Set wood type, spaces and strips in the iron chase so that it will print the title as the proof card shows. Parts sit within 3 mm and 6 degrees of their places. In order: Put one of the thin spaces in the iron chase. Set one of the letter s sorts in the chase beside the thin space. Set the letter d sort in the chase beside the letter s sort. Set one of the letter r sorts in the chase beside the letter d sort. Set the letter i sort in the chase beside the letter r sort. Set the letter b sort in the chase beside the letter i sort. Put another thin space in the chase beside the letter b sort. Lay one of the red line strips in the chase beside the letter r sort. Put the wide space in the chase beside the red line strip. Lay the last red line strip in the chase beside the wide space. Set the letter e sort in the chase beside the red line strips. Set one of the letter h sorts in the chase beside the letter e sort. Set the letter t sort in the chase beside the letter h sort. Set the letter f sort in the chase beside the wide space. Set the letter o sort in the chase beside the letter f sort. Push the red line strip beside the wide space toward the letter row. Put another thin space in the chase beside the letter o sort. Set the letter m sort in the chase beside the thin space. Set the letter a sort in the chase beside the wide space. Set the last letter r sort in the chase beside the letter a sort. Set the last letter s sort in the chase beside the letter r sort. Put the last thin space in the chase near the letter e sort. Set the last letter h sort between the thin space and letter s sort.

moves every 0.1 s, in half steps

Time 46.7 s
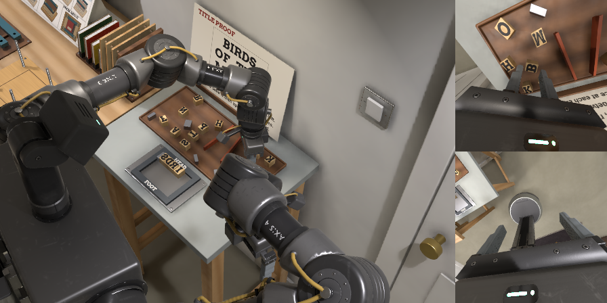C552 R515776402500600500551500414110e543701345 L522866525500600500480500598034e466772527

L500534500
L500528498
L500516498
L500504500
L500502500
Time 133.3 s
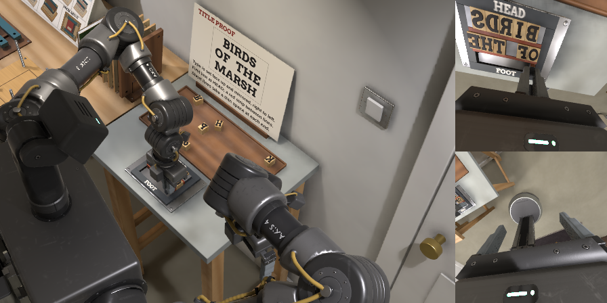C552 R515776402500600500551500414110e543701346 L466867501500600500569500428009e439768546

L502506502
L500508500
L500512500
L500512500
L500510500
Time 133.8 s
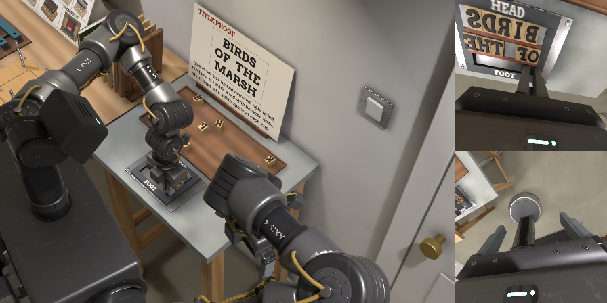C552 R515776402500600500551500414110e543701346 L467869501500600500569500428009e439770546

L502506498
L503504495
L505502495
hold
L502500498
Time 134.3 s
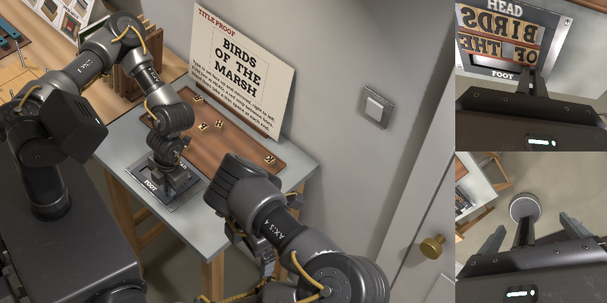C552 R515776402500600500551500414110e543701346 L467870501500600500569501428009e440770546

hold
hold
L502500498500500500510
L502500498500500500504
hold
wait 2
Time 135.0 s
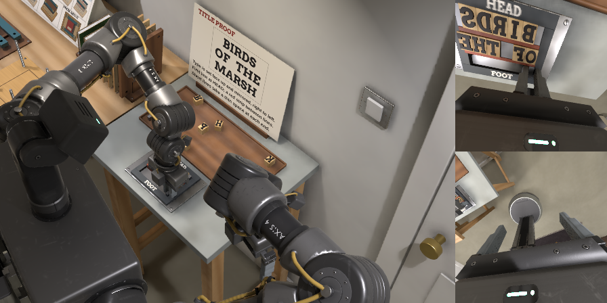C552 R515776402500600500551500414110e543701346 L467870500500600501570501428013e441770545

hold
hold
L498496500
L498488502
L498474502
L507462503
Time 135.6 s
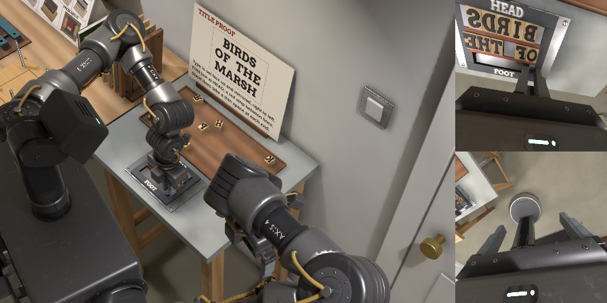C552 R515776402500600500551500414110e543701346 L467867501500600500570500428013e440769546

L523460512500498500500e505462503
L547468524500496500514e510464500
L577482541500494500500e519476493
L601494553500492500500e530484486
L610500559500490500500
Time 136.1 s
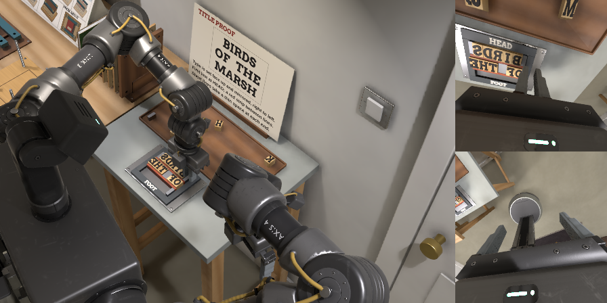C552 R515776402500600500551500414110e543701345 L483862509500600500573500431013e444762545

L613500561500490500500
L610498557500490500500
L596502550500492498500
L567508535
L536512520502498498500
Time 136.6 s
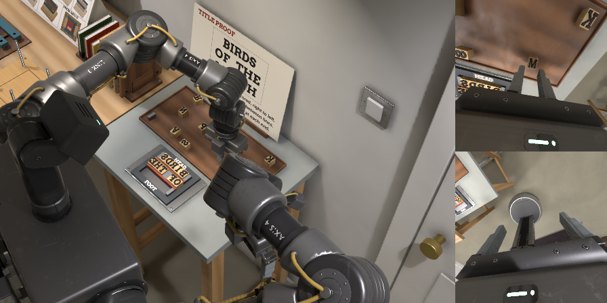C552 R515776402500600500551500414110e543701345 L506863521500600499577500436027e455763538

L514512510502498500500
L503508504
hold
hold
hold
L500508500
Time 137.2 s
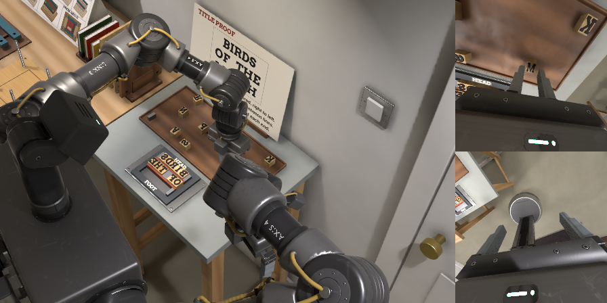C552 R515776402500600500551500414110e543701345 L507864522500600500578500437027e456764537

L498516500
L498522500
L500522500
L500518500
L500512500
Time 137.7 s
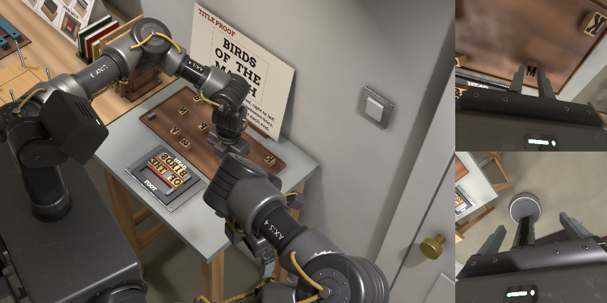C552 R515776402500600500551500414110e543701345 L507868522500600500578500437027e457767536

hold
L500502500
hold
L500500500500500500473
hold
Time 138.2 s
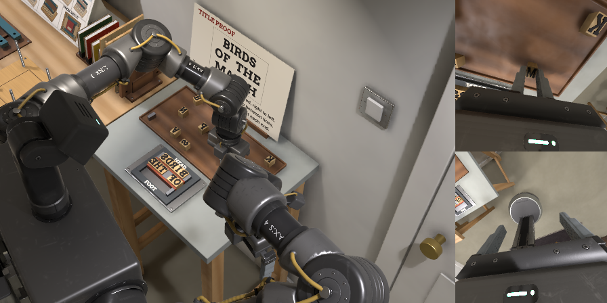C552 R515776402500600500551500414110e543701345 L507869522500600500578500437019e457768536

hold
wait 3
L498496500
L498490500
L500474500
L498460498e495470507
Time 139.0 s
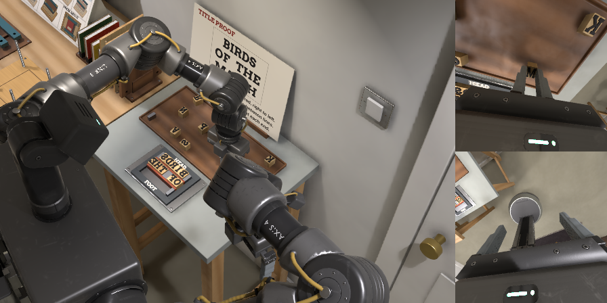C552 R515776402500600500551500414110e543701345 L507866522500600500578500437019e457766536

L486454492e490464512
L467458486500502500500e475464519
L434472471500506500500
L401486459500508500500
L379498449498510500500
